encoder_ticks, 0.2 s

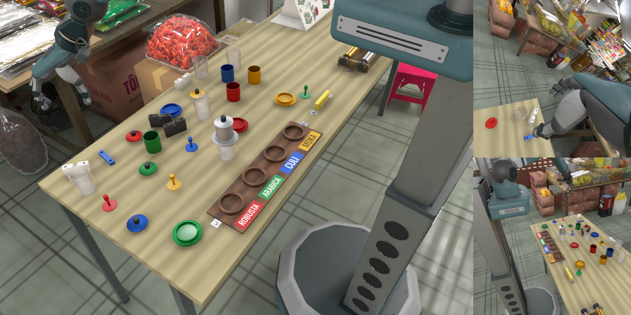R joints -45 70 60 13 0, 574 533 304, 0 0 -100, 71 71 0, 78, tips 15 1 125, 24 94 126, 6 93 125. Torso joints 971. Base. Camera -166 754 775, 49 -50 -71, -74 -67 -5
1537,2848,2732,2191,2046,78,15,1,125,24,94,126,6,93,125,971,0,0,2048

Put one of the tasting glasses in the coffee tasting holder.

1534,2944,2526,2288,2049,78,15,0,125,24,94,126,6,93,125,971,0,0,2048
